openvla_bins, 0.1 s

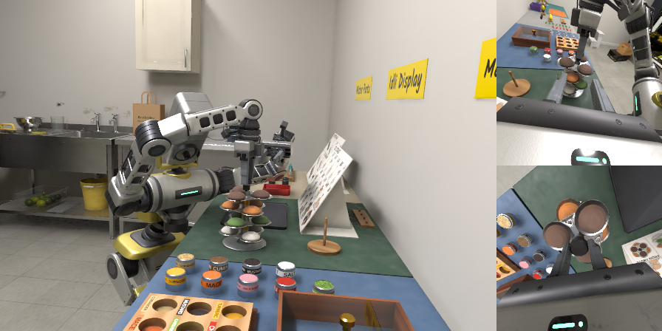R -3 43 1138, -4 98 17, 35 -15 92, 33. L 69 -22 1308, -37 41 -83, -93 -10 36, 45. Base. Camera 441, 4 -98 -17

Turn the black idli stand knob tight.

128 128 128 126 169 135 1 128 128 128 128 128 128 103 128 128 128
